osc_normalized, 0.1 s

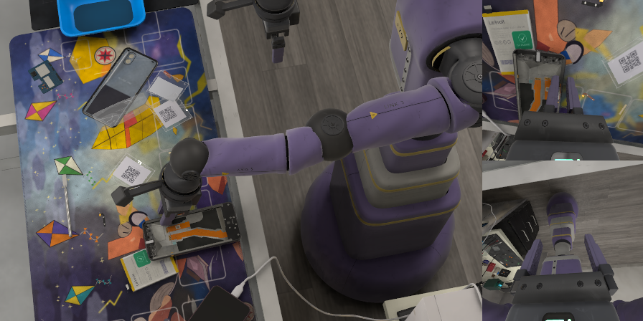R 325 -41 130, 0 0 -100, 0 -100 0, 68. L 563 205 20, 33 10 -94, 5 -99 -9, 12. Camera 510 709 1323, -7 -41 -91, -98 19 -1

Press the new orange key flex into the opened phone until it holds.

[-0.003, -0.001, 0.001, 0.000, 0.000, 0.000, -1.00, 0.002, 0.000, -0.008, 0.000, 0.000, 0.000, 0.66]
